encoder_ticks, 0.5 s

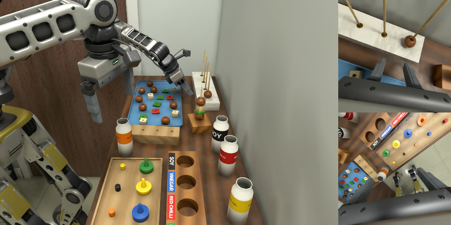R joints 111 25 -92 77 -70 97 -113, 497 -100 261, 1 9 -100, -24 -97 -9, 110. L joints 82 60 -94 89 -125 60 63, 584 393 61, 53 22 -82, 38 -92 0, 45. Torso joints 394. Base. Camera 743 -558 551, -21 82 -53, 97 25 0
3314,2335,1000,2920,1251,3146,764,110,2985,2725,984,3056,624,2735,2766,45,394,0,0,2048

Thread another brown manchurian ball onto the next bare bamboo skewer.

3314,2336,1000,2921,1250,3146,764,110,2949,2950,993,3335,556,2778,2868,45,394,0,0,2048
